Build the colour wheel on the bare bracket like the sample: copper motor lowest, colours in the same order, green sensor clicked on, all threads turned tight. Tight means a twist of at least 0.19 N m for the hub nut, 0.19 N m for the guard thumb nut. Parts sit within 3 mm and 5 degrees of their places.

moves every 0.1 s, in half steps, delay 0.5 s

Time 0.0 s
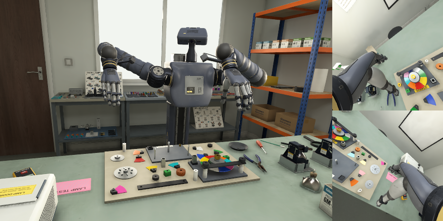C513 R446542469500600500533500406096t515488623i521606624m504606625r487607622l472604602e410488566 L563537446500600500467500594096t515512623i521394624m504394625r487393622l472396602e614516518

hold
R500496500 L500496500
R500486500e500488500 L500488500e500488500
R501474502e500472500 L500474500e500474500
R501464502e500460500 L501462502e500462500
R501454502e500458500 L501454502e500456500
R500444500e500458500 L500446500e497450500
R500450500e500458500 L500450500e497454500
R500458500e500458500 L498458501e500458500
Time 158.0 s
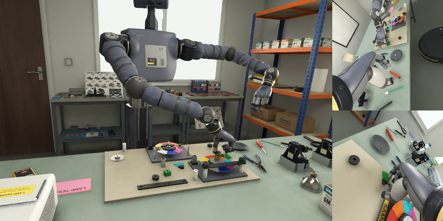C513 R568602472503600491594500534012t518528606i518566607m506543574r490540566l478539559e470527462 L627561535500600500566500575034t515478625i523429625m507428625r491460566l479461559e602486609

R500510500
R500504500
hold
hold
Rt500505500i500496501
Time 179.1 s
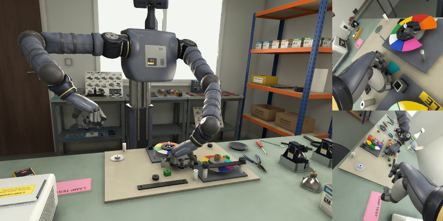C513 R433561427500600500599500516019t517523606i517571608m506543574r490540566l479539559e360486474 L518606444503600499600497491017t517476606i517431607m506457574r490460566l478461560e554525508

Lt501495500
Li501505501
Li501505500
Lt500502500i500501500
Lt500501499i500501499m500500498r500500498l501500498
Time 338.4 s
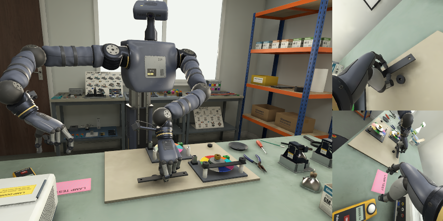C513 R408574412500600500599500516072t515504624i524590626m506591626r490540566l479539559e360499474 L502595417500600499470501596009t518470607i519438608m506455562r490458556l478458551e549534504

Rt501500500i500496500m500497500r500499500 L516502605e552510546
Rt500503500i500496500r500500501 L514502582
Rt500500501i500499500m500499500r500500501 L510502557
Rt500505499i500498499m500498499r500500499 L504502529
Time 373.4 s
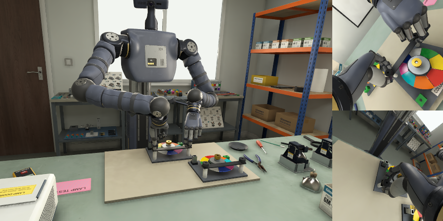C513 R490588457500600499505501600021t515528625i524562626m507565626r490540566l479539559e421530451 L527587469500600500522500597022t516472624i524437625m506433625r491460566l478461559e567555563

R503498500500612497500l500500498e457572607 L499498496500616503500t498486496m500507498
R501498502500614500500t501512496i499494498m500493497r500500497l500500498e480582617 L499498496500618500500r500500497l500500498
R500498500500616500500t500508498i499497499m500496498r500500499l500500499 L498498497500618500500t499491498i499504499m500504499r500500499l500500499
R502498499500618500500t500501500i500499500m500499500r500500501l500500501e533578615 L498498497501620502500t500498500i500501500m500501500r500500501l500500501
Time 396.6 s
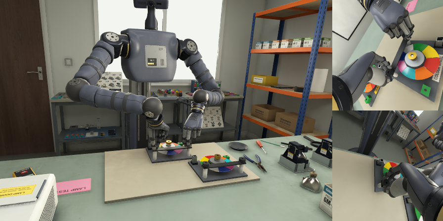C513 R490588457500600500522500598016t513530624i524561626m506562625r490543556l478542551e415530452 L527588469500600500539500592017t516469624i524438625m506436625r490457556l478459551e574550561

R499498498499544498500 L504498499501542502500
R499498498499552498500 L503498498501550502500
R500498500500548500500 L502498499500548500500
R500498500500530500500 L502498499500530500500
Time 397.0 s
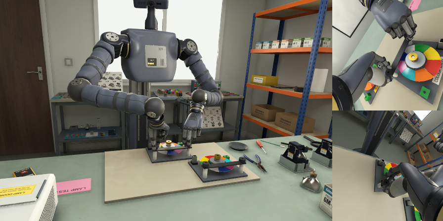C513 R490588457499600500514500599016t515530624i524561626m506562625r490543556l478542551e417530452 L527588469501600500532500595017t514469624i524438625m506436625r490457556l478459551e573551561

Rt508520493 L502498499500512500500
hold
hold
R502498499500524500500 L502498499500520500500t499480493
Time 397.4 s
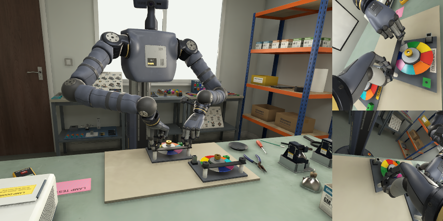C513 R490588457500600500546500589016t512530624i524561626m506562625r490543556l478542551e408531455 L528588469500600500561499579016t516469624i524438625m506436625r490457556l478459551e580545557

R500498500500544500500t510520493m500490495 L502498499500542500500i498511496
R500496500499552498500 L502498499500552500500
R500498500499548498500 L502498499500548500500
R500496500500530500500 L502498499498530501500
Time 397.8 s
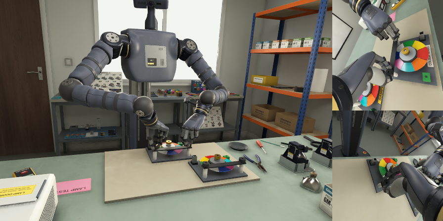C513 R490588457500600500549500587016t512531624i524561626m506562625r490543556l478542551e407531455 L528588469500600500565499576016t516469624i524438625m506437625r490457556l478459551e580544556

R499496498500512500500
hold
hold
R500498500500530500500t511520493i497487495 L502498499502528499500
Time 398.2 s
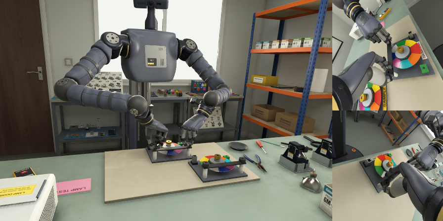C513 R490588457500600500576500565016t513530624i524561626m506563625r490543556l478542551e398531459 L528588469501600500586499550016t516469624i524438625m506437625r490457556l478459551e582540550

R500498500500558500500 L502498499502556499500
R500498500500568500500 L502498499500568500500
R498498501500570500500 L502498499500568500500t498480493m501510496
R498498501500570500500 L502498499500568500500
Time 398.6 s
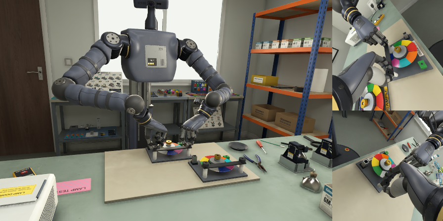C513 R490588457500600500579500562016t513531624i524561626m506563625r490543556l478542551e397531459 L528588469500600500589500546016t516469624i524438625m506437625r490457556l478459551e582540550

R498498501500570500500 L500498500500570500500
R498498501500570500500t514521493 L500498500500570500500
R499498498497566500500 L499498498503564500500
R499498496497542500500t507519494m499486495 L499498498503540500500
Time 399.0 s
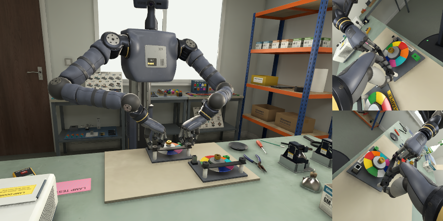C513 R490588457500600500596500526016t513530624i524562626m506562625r490543556l478542551e392531462 L528588469500600500600500509016t516468624i524438625m506436625r490457556l478459551e581537542

R497498492498518501500t499513496m499485494
Rt491509497i499494498m499490496
R492500493
Rt492508497i499493498m500489496
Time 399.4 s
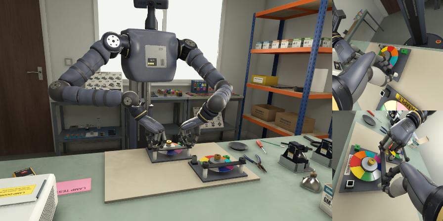C513 R491588458501600501596500471011t523535623i523557625m507565625r490543556l478542551e387537472 L528588469500600500589500454017t515469624i524438625m507436626r490457556l478459551e574532527

R498500501500500500500t493509497 L498500501500500500500
Rm500488495
R497500500t494510496i499492497m499488495
hold
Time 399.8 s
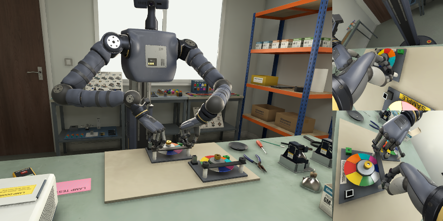C513 R491587458501600501593499464000t525543621i523555624m506562625r490543556l478542551e388539474 L528588469499600500586501449017t514468624i524438625m507435626r490457556l478459551e573532525

hold
R498500501500500500500m499489495 L500500500
hold
Rm499489495
Rt495510496
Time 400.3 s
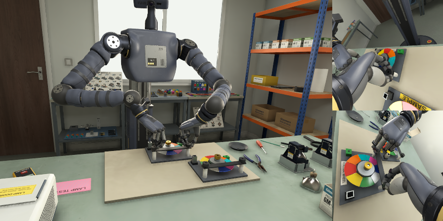C513 R491587458502600501593499463000t523543621i523553624m507560625r490543556l478542551e388539474 L528588468499600500586501449017t514468624i524438625m507435626r490457556l478459551e573532525

R497502500i498493498 Lt501482494i498510497m500510496
Rt494505497i499497499m499494497r500499501l500499501 Lt500492498i499504499m500505499
Rt493491501i501509501m500504499r500499502 Lt500501500i500499500m500499500
Rt492478502i501519501m500513500r500496507l501497506 Lt500502500i500498500m500498500
Rt492475503i502520501m500515501r500498506l501498505 L501500502t500503500i500497500m500497500
Rt493476503i500514501m500513501 Lt500504500i500496500m500497500
Rt495485501m500506500r500500502l500500502 Lt500509500i500492500m500492499r500501502l500501502
Rt499497501i500501500r500500502l500500502 Li500493500m500494499r500501504l501502505
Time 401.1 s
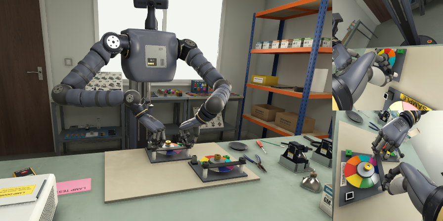C513 R492587458503600501593498463000t522543621i523554625m506558625r490543556l478541551e388539474 L527588468499600500586501449018t514469624i524437625m507435626r490457556l478459551e573532525

Rt501503500r500500502 Lt501506500m500496499r500503505l500501504
Rm500499500r500500502l501500502 Lt501502500i500498500r500502506l500501503
Rt501504500i500499499r500500502 Li500499500m500501500r500500504l500500502
Lr500499504
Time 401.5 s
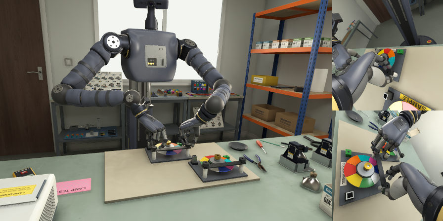C513 R491587458502600501593498463040t515518624i524574626m506573625r490540562l478539556e388539474 L528588468500600500586501449025t514473624i524434625m507431626r490457556l478459551e573532525

Lr500500502l501500502
Lr500500502
Lr500501501l500500502
Ll500500502
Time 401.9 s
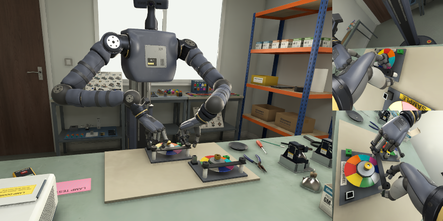C513 R491587458502600501593499463040t515519624i524574626m506574625r490540565l479539559e388539474 L528588468500600500586501449038t515480624i524427625m507426625r490460562l478460555e573532525

R495502496498500501500
R487504490498500504500t500501500 L499498498t500498500i500502500m500502500
R487504490t500504500i500496500m500496500 L498498497500500497500t500497500
Lt500499500i500501500m500501500
L500500500500500500500t500496500i500502500m500502500
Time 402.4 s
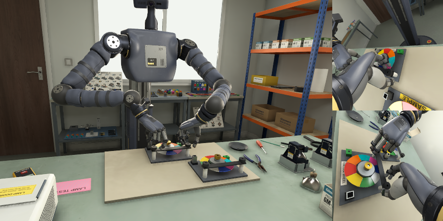C513 R491587458502600501593499463037t515520624i524573625m506573625r490540566l479539559e388539474 L528588468499600500586501449038t515480624i524427625m507427625r490460566l478460558e573532525

Rt500503499i499500500m500499500 Lt501488498i499506499m500506499r500499498l500500499
Rt500499500i500501500 Lt500499500i500501500m500501500r500500501l500501500
Rt500504499i500499500m500498500 Lt500501500i500501500m500501500r500500501
Rt501511498i500494499m500495499r500500498l500501498
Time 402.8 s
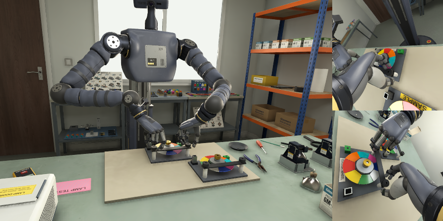C513 R489588457500600500593500463034t515522624i524571625m506571625r490540566l479539559e387538474 L527587468501600500586500449034t515478624i524429625m506428625r490460566l478460559e573532524

Rt502519495i499490498m500491497r500500497l500500497
Rt500497501i500500501m500502501r500500501l500500501
R501498502t499494501i500504501r500500502l500500502
R501498502500498500500t499493502l500500502 Lt500499500i500501500m500501500
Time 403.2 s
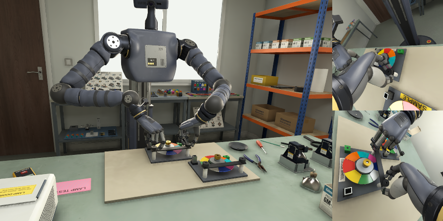C513 R489588457500600500593500463030t515525624i524570625m506569625r490540566l479539559e387538474 L527587468500600500586500449025t516472624i523432625m506431625r490460565l478461559e573532524

R500500500500470500500t500497501i500501500m500501500 L500500500500472500500t500496500i500502500m500502500r500500499
R500500500500434500500 L498500501500434500500t500500501i500501500m500501500r499500500
R500500497500414500500t500502500m500499500 L500500503500414500500t500495499i500503499m500503499r500500499
R500500497500410500500 L501498502500410500500t500501500i500499500m500499500r500500501
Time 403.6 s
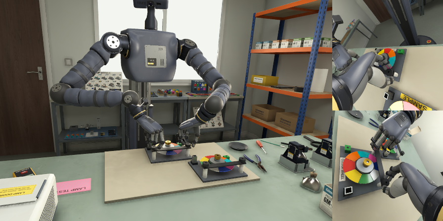C513 R489588457500600500593500463022t515529623i524566625m506566624r490540565l479539558e387538474 L527587468500600500586500449029t515475624i524431625m507431625r490460566l478461559e573532524

R500498497500408500500 L501498502500408500500i500499500m500499500
R500498500502404499500 L498500501499404498500
R500498500502400499500 L498500501499400498500
R500500500500398500500 L498500501498398501500
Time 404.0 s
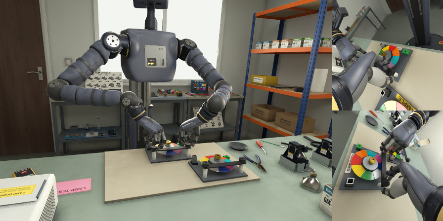C513 R489588457500600500600500495029t515524625i524568625m506568625r490540566l479539559e386533469 L527588468501600501598500478026t515474625i524433625m506432625r490460566l478461559e576534530

R502500499500396500500 L498500501498398501500r500500499
R502500499500396500500 L496500501500398500500
R500500500501398502500t500506500i500496500m500495500 L497500500500398500500t500495500i500504500m500504500
R499500498498398501500e589486476 L497500500499396498500
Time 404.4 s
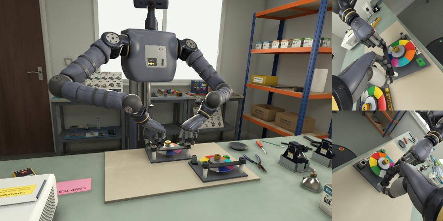C513 R489588457500600500580500560027t515526625i524568625m506568625r490540566l479539559e394528458 L527587468501600501588499547026t515474624i524432625m506432625r490460567l478461559e581540546

R499500498498410501500t500506500i500496500m500495500 L497500500500408497500i500504500m500504500
R500500500498448501500t500500499i500496500 L497500500502448499500t500501500i500504500
Ri500495500m500500499 L500502500502482499500t500499500i500499500m500501500
R500500500498498501500t499505499i500499500m500498499 Lt501490497i499503499m500504498r500500499l501499499
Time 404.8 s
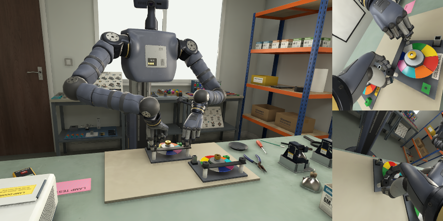C513 R489588457501600500515500599027t515526625i524568625m506568625r490540566l479539559e412528452 L527587468500600500532500595027t515474624i524432625m506432625r490460566l478461559e577548559

Rt500514497i499497499m500494498r500500498l500500499 Lt502483495i499505498m499507497r500500497l501499497
R500500500t501520495i499494498m500492497r500500497l501500497 Li499507498
Rm500492497 Li499507498r500500497
Ri499493498m500492497r500500497 L500502500t502485496i499507498m500507498r500500497l501500498
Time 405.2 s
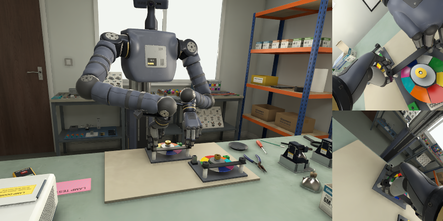C513 R489587456501600500464500593020t516528625i524564626m506564626r490540566l479539559e426526448 L527587468500600500480500598021t515472625i524437625m507435625r490460566l478461559e561558561

Rt502519494i499492497m500491496r500500497l500500498 Lt502483495i499508498m500508498l501499498
Rt503521493i498491497m499490496l500500498 Lt502482494i499509497m500508497r500500497l500500498
Rt503523492i498490497m499489496r500500497l500500498 Lt502480493m500509496r500500497l500500498
Rr500500497l501501498 Li498509497l500500498
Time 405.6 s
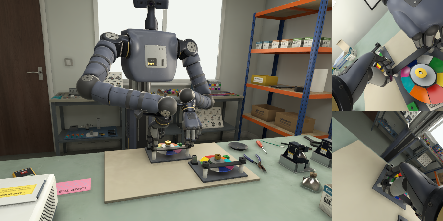C513 R489587456500600500464500593018t515530625i524564626m506563625r490540564l479539557e427526448 L527587468500600500480500598017t515469624i524436625m506436625r490460563l479460556e560558561

Rm500490496l500501498 Lm500508497r500499497l500499498
Rr500501497l500501498
L500500500500502500500
R498500501500520500500 L500502500500520500500r500499499l500499499
R498500501500546500500r499501499l500501499 L500502500500546500500
R500500500500562500500 L500502500500562500500
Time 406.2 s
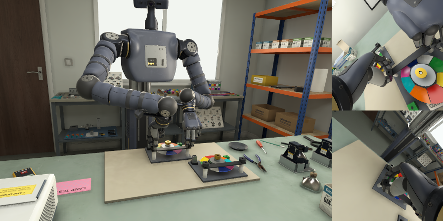C513 R489587456500600500464500593017t515530625i523563625m506562625r491540560l479539554e427526448 L527587468500600500480500598017t515469624i524437625m506436625r490460559l479460553e560558561

R501500502502566499500 L500502500501566502500r499499499
R503500500502548499500t506523492i499493497m499488495r500502499 L500500500501548502500
R504500499500522500500 L500500500498522501500t497481493r499498499
R506500501499506498500t510523492m499486495
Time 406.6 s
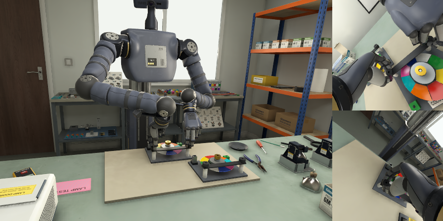C513 R489587456500600499474501597017t514530625i523562625m506563625r491541557l479540552e426526448 L527587468500600500490500600017t516468624i524437625m506437625r490459557l478459552e562557561

hold
Lt495481493
R504500499500516500500 L499502498501516502500
R506500501500538500500t511523492m498486494e469496505 L499502498501536502500
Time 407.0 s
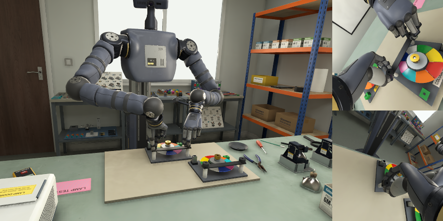C513 R488588456499600500512500599016t511531624i524560624m507565626r490543556l478541551e415528451 L527587468501600500529500596016t519468624i523437625m506437625r490458556l478458551e574550560

R506500501499550498500 L502500499500548500500t494481493
R504500499499552498500 L502500499500552500500
R504498499500538500500 L502500499500538500500
Rt513523492
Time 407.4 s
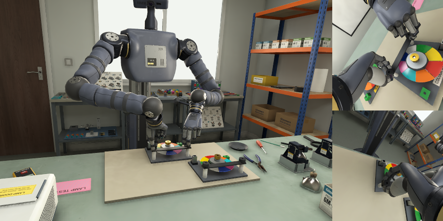C513 R488588456500600500517500599016t512531624i524560624m507565626r490543556l478541551e414528451 L527587468500600500533500594016t518468624i523437625m506437625r490457556l478458551e575549559

R506498498500506497500 Lt492481493
hold
Rt515523491
R504498499500522500500
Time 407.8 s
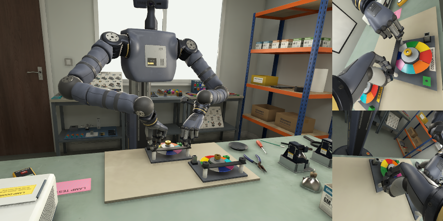C513 R488588457499600500547500588015t511531624i524560624m505564626r490543556l478541551e406528453 L527587468501600500562499579016t518468624i523437625m506437625r490457556l478458551e581543555

R504498499500550500500
R506498501499564498500 Lt491481493
R506498498498568497500t509521493
R507498492499550498500t493514495m500489495
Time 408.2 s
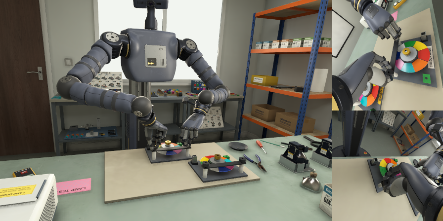C513 R488588457500600500549500587015t511531624i524560624m505564626r490543556l478541551e406528454 L527587468500600500563499578016t518468624i523437625m506437625r490457556l478458551e581543555

Rt491506498i499497499m500490496
R500500487497506500500i499496499m500490496 Lt491482493
R502500486t492506498
Ri500495499
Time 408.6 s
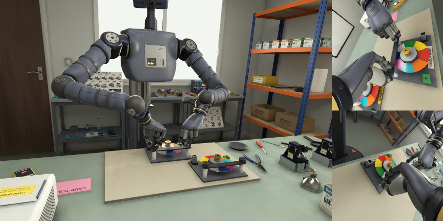C513 R488588458500600501575500566001t526543620i523556623m505563625r490543556l478541551e399528456 L527587469501600500563500578016t517468624i523437625m506437625r490457556l478458551e581543555

R500502497500500500500m500489496
Rt492507498
Rt493508497i499494498m500489496
hold
